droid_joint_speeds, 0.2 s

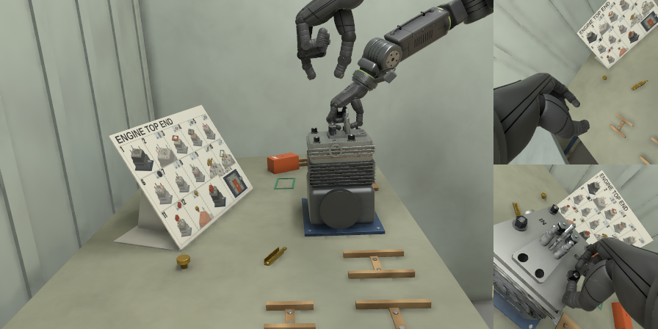R joints 73 56 -99 100 55 -36 34, 541 -209 948, 0 0 -100, 89 46 0, 12, tips 14 22 91, 15 57 91, 6 37 62, -8 34 56, -18 33 50. L joints 88 78 -84 133 61 -73 60, 453 269 1136, 0 0 -100, -100 0 0, 14, tips 12 -21 104, 13 -59 106, 5 -37 62, -8 -33 55, -18 -33 50. Torso joints 836. Base. Camera 288 856 1184, 43 -86 -27, -90 -43 -8

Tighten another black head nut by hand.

[0.00, 0.00, 0.00, 0.00, 0.00, 0.00, 0.00, 0.91, 0.002, 0.021, 0.000, 0.000, -0.021, 0.000, 0.000, 0.000, 0.000, 0.000, 0.000, 0.000, 0.000, 0.000, 0.000, 0.00, 0.00, 0.00, 0.00, 0.00, 0.00, 0.00, 0.82, 0.000, 0.000, 0.000, 0.000, 0.000, 0.000, 0.000, 0.000, 0.000, 0.000, 0.000, 0.000, 0.000, 0.000, 0.000, 0.000, 0.000, 0.000, 0.00]
